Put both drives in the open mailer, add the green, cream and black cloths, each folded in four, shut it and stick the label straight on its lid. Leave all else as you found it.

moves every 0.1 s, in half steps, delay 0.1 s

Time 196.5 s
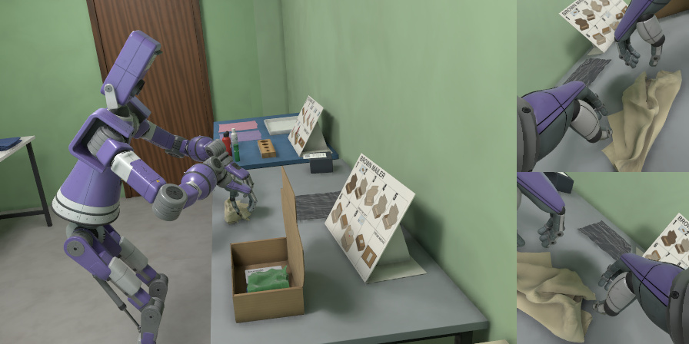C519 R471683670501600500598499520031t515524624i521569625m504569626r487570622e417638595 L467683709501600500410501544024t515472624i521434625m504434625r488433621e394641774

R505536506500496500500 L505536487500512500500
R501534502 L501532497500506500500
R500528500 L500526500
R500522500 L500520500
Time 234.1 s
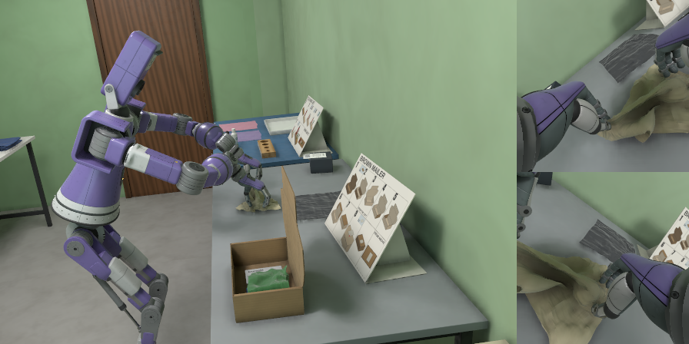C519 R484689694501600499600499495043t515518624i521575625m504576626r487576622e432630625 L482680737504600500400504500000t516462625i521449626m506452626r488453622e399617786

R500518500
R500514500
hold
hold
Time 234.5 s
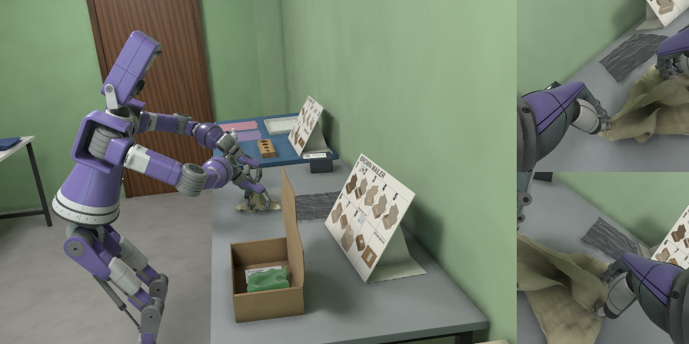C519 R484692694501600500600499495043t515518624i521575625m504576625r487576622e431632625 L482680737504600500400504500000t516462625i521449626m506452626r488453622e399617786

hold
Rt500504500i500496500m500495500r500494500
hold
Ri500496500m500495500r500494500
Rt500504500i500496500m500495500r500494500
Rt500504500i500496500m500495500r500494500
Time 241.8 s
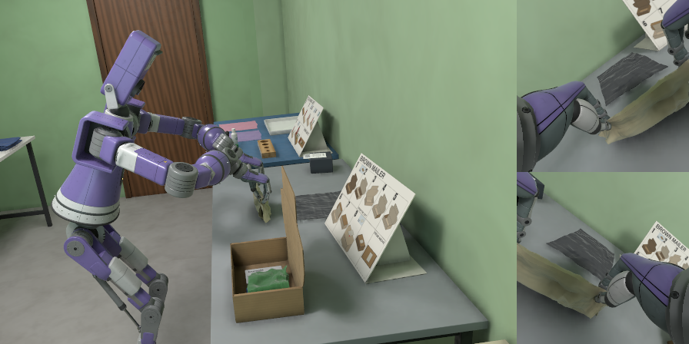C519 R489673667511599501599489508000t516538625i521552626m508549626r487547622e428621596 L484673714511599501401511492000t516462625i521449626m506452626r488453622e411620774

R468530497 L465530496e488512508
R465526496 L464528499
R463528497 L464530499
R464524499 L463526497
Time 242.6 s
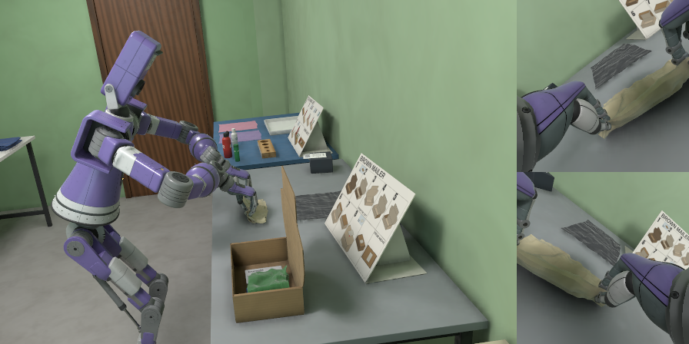C519 R475685666511599501599489508000t516538625i521552626m508549626r487547622e423628592 L469685712511599501401511492000t516462625i521449626m506452626r488453622e405626777

R463520495501500497500e484516490 L461522496
R463516497500500496500e485516491 L462518498500500496500
R466514498499500494500e483514492 L466514498499500494500
R475510498499500494500e489510494 L473508499500500496500
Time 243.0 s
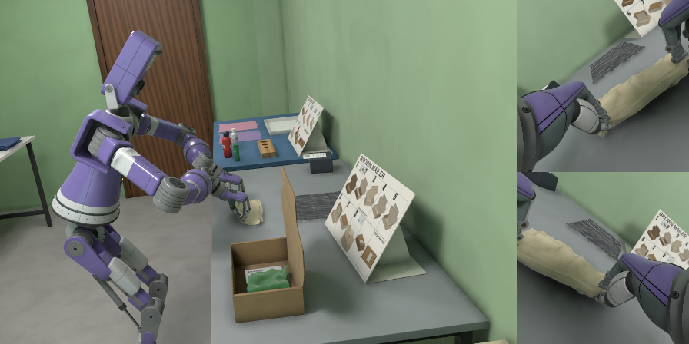C519 R467689666515599501599485508000t516538625i521552626m508549626r487547622e419632590 L461690712515599501401515492000t516462625i521449626m506452626r488453622e400630779

R482506499500500496500 L479506498501500497500
R488504499 L491504500501500497500
R496500500 L497500499
L500500500
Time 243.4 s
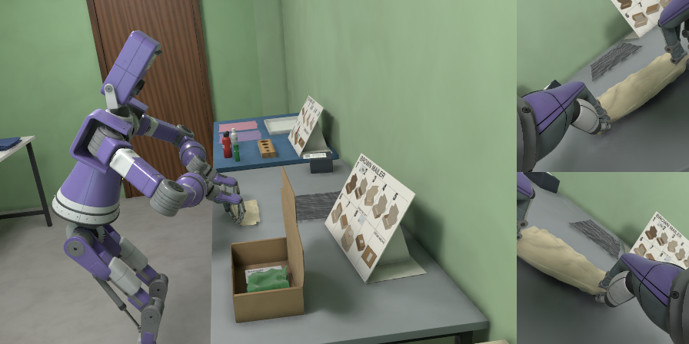C519 R464690665517599501598483508000t516538625i521552626m508549626r487547622e418633589 L457690711517599501402517492000t516462625i521449626m506452626r488453622e399631779

hold
Lt503466483
R498500501501500497500t502523490i499490495m496496497r500506500 L497500499501500497500t501476489i499510495m499503496r499494500
R494498501502500495500t500501497i500507500m497509500r499515501 L496500500500500496500t499497497i500492500m499491499r499485501
R490498498501500493500t500486499i500517500m498518500r499525502 L493500499500500496500t498513499i500483500m498477502r499481501
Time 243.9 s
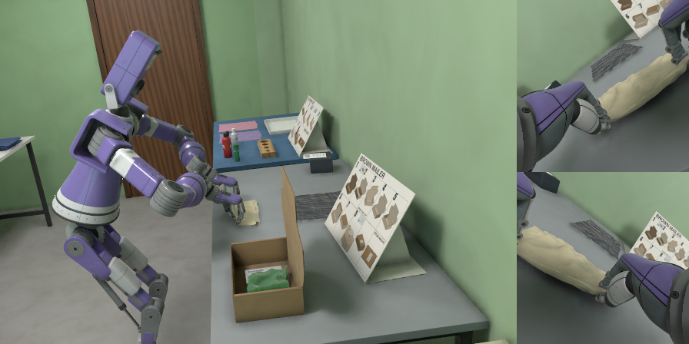C519 R463690665518598501598482508000t515538625i521552626m507549626r487548622e418633589 L457690711518598501402518492000t516462625i521449626m506452625r488452622e399631779

R490496498499500494500t500481500i500517500m499520499r500517500 L493498499499500494500t498516500i500484501m499481501r500483500
R490498498500500496500i500516499r501508499 L493498499500500496500t499517501i500486500m499486500r501490499
R489498500t499493501i500507500r501504498 L492496501501500497500t500507500i500494499r501495499
R488496499t500499500i500502500 L491496500i500498499m500499500
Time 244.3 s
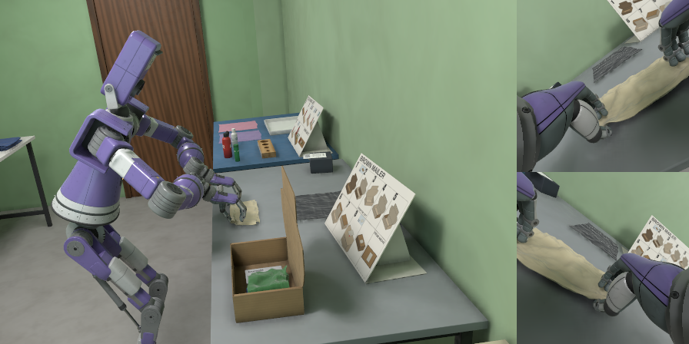C519 R462690665522598502597478508031t515523624i521569626m504569625r487569622e416634588 L456690711522598501403522492027t515474624i521432626m504432626r487432622e398632779

R488496499 L491496500
R486496498 L490498498
R484496498 L488496499i500501500
R484496498 L487496499t500499500
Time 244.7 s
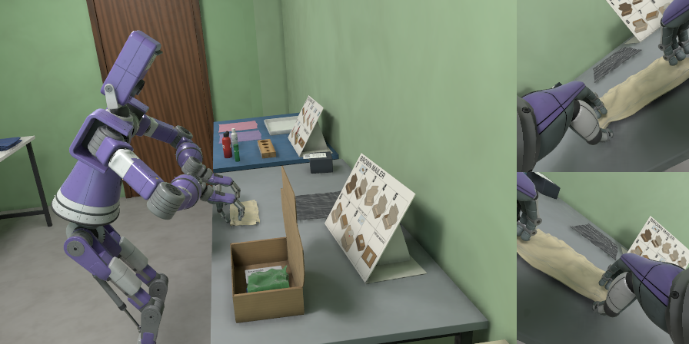C519 R459689665522598502597478508034t515522624i521571626m504571625r487572621e415634587 L454689711522598502403522492031t515476624i521430625m504431626r488430622e397632780

R485496500 L489496500
R489498500 L493498499
hold
R500500500
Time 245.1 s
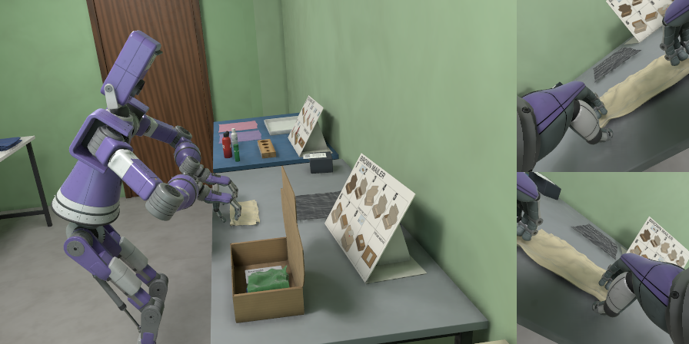C519 R456688665522598502597478508034t515522624i521571626m504571625r487572621e414635587 L452689711522598502403522492030t515476624i521431625m504431626r488430622e396632780

L500500500
R500498500t500497500i500503500m500503500r500503500 L500498500t500503500i500497500m500497499r500497500
R500486500499498503500t500493500i500507500m500507500r500507500 L501486502501502502500t500509500i500491500m500491499r500491500
R502472499498494505500 L503472501500504504500m500491500r500491500e509476509
R504456498498492510500 L505456502500508509500
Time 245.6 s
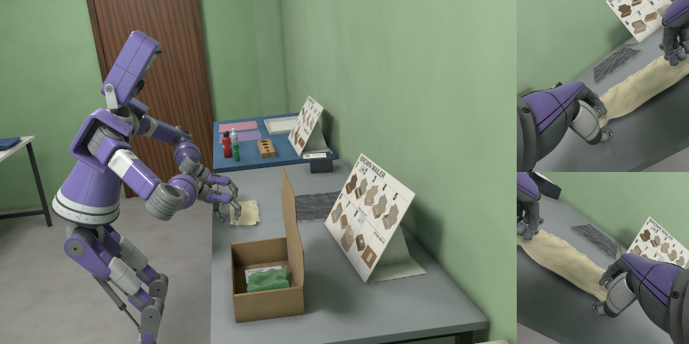C519 R456686665521598502597479509042t515519624i521576626m504576625r487576621e415633586 L452687711521598502403521493040t515480624i521426625m504425625r488425622e397630781

R503452497499488513500e517458484 L505450502499512513500
R501456497499480512500e512456479 L508454503499520513500
R501468497497474508500e505460476 L511468504500526511500
R504478498497470508500 L515476504501530508500
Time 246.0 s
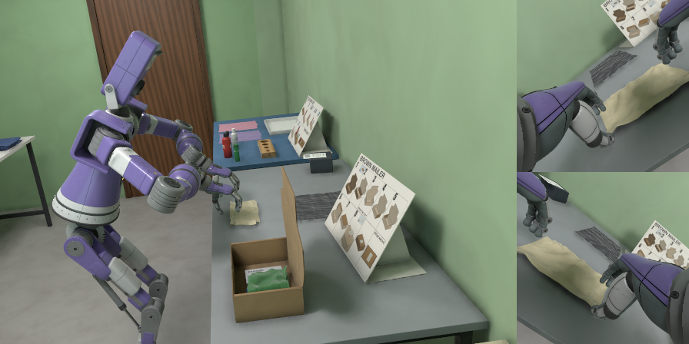C519 R456678664514599502597486518048t515516624i521578626m504578625r487579621e417627583 L453679711514599500401514502047t515484624i521422625m504421625r488421622e398624784

R505482496497468508500 L519482507503532507500
R505484496496468506500 L520484506502532505500
R505486496496468506500 L523486507502532505500
R505488498496468506500 L525488506501532506500
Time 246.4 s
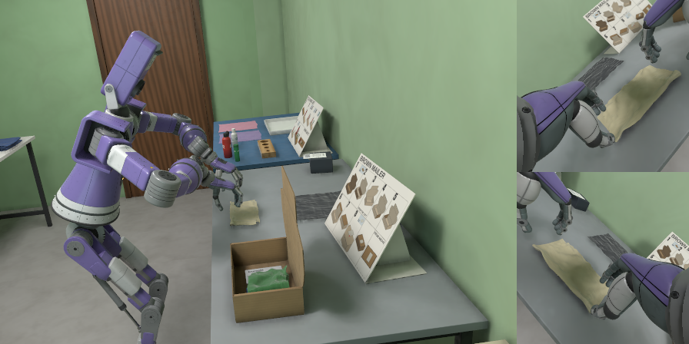C519 R457674664509600502592491539048t515516624i521578626m504578625r487579621e417620578 L456675712509600499403509523048t515484624i521422625m504421625r488421622e397617787

R507490497498470505500 L527490507501530508500
R505492498498470505500 L527492507501530508500
R505494498497468508500 L528494505502532505500e514470498
R506496499497468508500 L526496504502532505500
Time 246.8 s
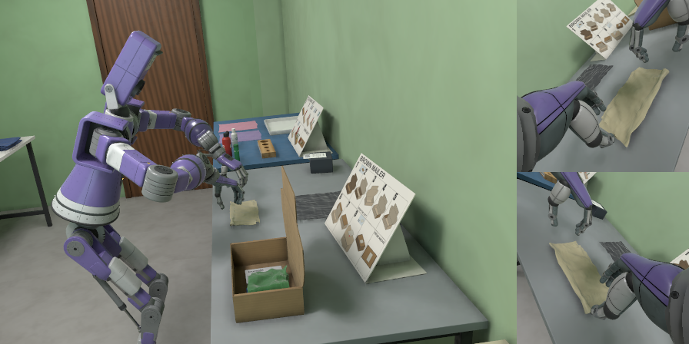C519 R458672663504600501581496558048t515516624i521578626m504578625r487579621e416615575 L461672714503600499410503544048t515484624i521422625m504421625r488421622e399612788

R506498499498468505500 L523498503502532505500
R504500500499468503500e506478499 L522500501500532504500
R504498505500468500500 L523500496500532500500
R502500510500468500500 L523500492500532500500
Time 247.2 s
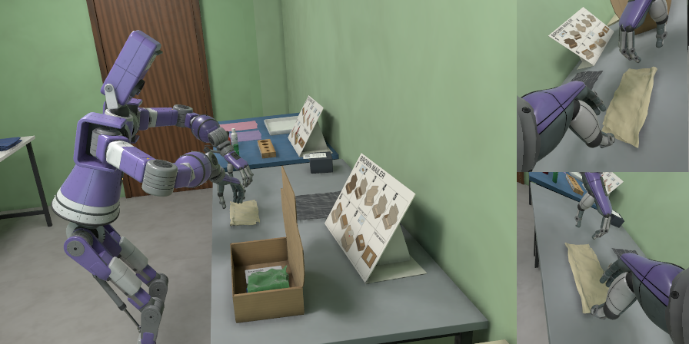C519 R459672663500600500563500577048t515516624i521578626m504578625r487579621e418609575 L466672714499600500425500566048t515484624i521422625m504421625r488421622e403607786

R501500513500468500500 L521500488500532500500
R501500517500468500500 L521500484500532500500
R503500521500468500500 L521500479500534500500
R502502523500468500500 L522502477500534500500
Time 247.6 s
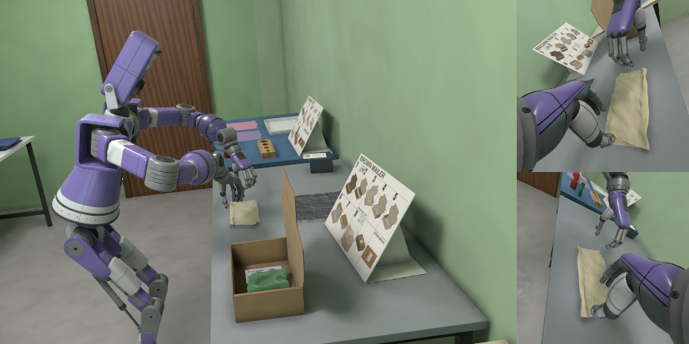C519 R459672665500600500547500588048t515516624i521578626m504578625r487579621e420607577 L470672712500600500439500579048t515484624i521422625m504421625r488421622e407607783

R500502524500468500500 L521502473500532500500
R501502526500466500500 L519504469500532500500e534506463
R500502529500468500500 L516502467499532498500
R500506533500468500500 L513506461499532498500
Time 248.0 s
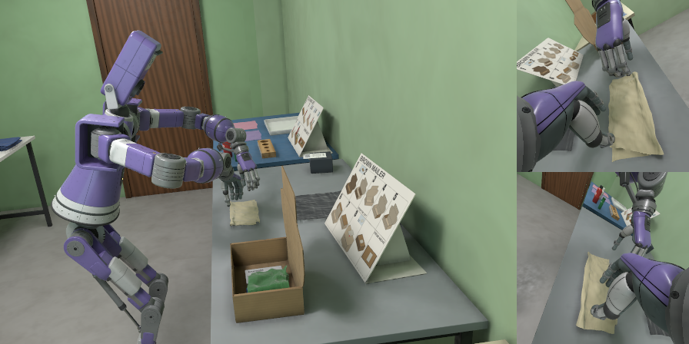C519 R459672670500600500525500597048t515516624i521578626m504578625r487579621e424607582 L475672706499600500459500591048t515484624i521422625m504421625r488421622e413608777

R499512538500468500500e527506540 L512512455500532500500
R499522547502468499500 L512522444500532500500
R500530548502470499500 L511530438499530498500
R497540543502478499500 L506540445497522499500
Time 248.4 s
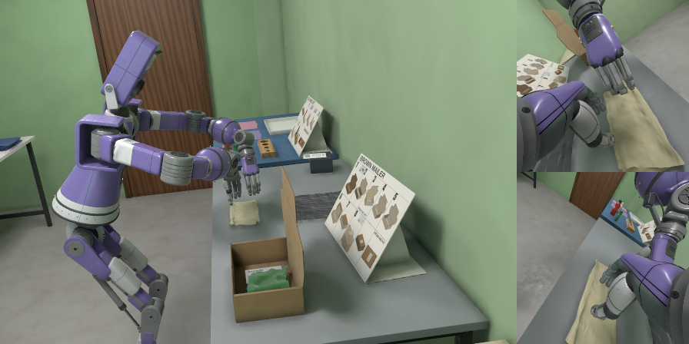C519 R459674678500600500503500600048t515516624i521578626m504578625r487579621e429609590 L477675697500600500481500598048t515484624i521422625m504421625r488421622e420612767

R499544531500488500500 L504542461499512498500
R500540520500496500500 L501540478500504500500
R499532512 L501532487
R500518504 L499518494500500500500
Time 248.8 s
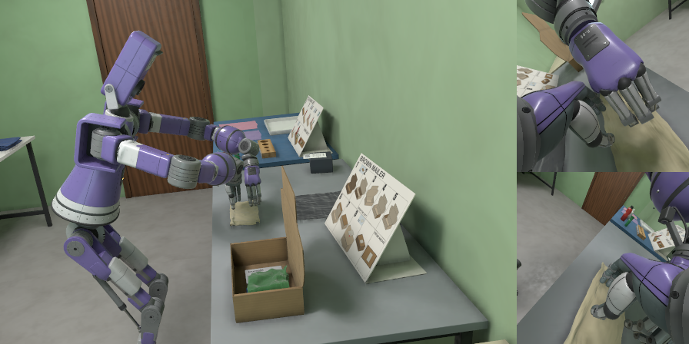C519 R459683685500600501492499600048t515516624i521578626m504578625r487579621e432615598 L478683688500600499492501600048t515484624i521422625m504421625r488421622e423618757

hold
L500500500
R498500501
hold
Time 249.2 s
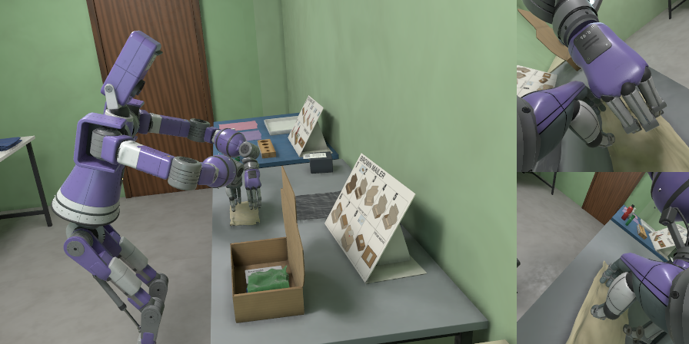C519 R459685686500600501492499600048t515516624i521578626m504578625r487579621e431617599 L478685687500600499492501600048t515484624i521422625m504421625r488421622e423619756

R500504500 L500504500
R500508500 L500506500
R500512500 L500512500
R500514500 L500516500e500500496
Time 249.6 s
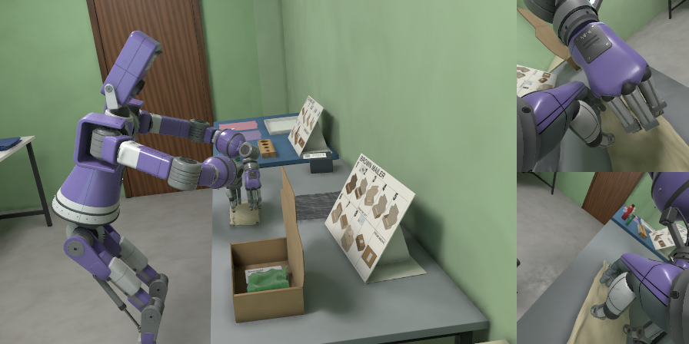C519 R459686686500600501492499600048t515516624i521578626m504578625r487579621e431617599 L478686687500600499492501600048t515484624i521422625m504421625r488421622e423620756

R500518500 L498520501
R500522500 L500520500
R499522498 L498522501
R500518500 L500516500
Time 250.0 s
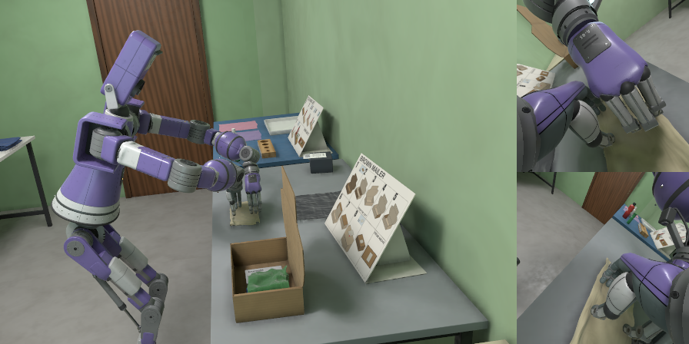C519 R459690686500600501492499600048t515516624i521578626m504578625r487579621e431619600 L478690688500600499492501600048t515484624i521422625m504421625r488421622e423621755

R500514500 L500512500
R500510500 L500510500
L500506500
L500506500
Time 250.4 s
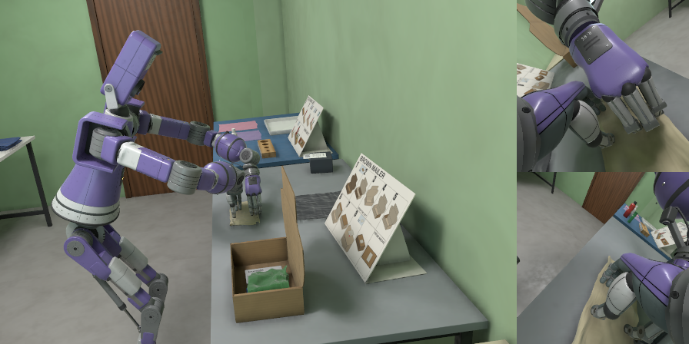C519 R459692686500600501492499600048t515516624i521578626m504578625r487579621e431621600 L478692688500600499492501600048t515485624i521422625m504422625r488421622e423622754

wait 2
Rt500506500i500495500m500495500r500495500 Lt500495500i500505500m500505500r500505500
hold
Ri500495500r500495500 Lr500505500
Rt500504500i500494500m500495500r500495500 Lt500495500i500504500m500504500r500505500
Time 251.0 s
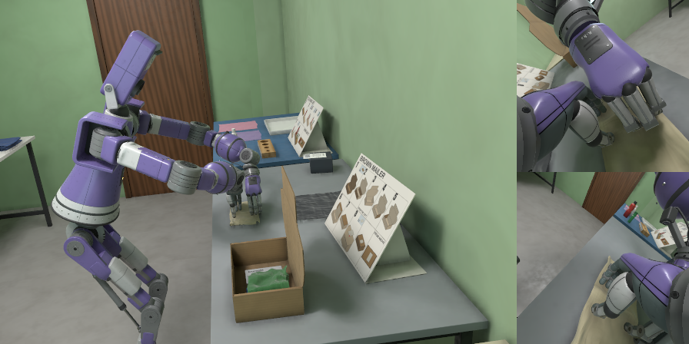C519 R459692686500600501492499600040t515519624i521574626m504574625r487575621e431621600 L478692687500600499492501600042t515483624i521426625m504426625r488425622e423622754

Rt500504500i500494500r500495500 Li500504500m500504500r500505500
Ri500494500m500495500r500495500 Li500504500m500504500r500505500
Rt500504500i500494500m500495500r500495500 Lt500496500i500504500m500504500r500505500
Rt500504500i500494500r500495500 Lt500495500i500504500m500504500r500505500
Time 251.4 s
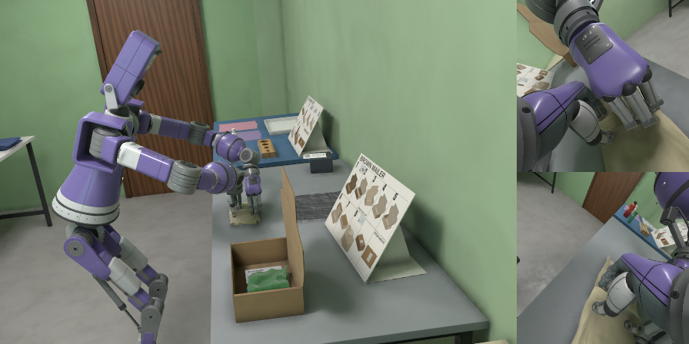C519 R459692686500600501492499600031t515522624i521567626m504569625r487568621e431621600 L478692687500600499492501600034t515480624i521431625m504431625r488432622e423622754

Rt500504500i500494500m500495500r500495500 Li500504500m500504500r500505500
Rt500505500i500494500m500495500r500495500 Lt500495500i500504500m500504500r500505500
Rt500505500i500494500r500495500 Lt500495500i500504500m500504501r500505500
Rt500505500i500493500m500495500r500495500 Lt500495500i500505500m500504501r500505500
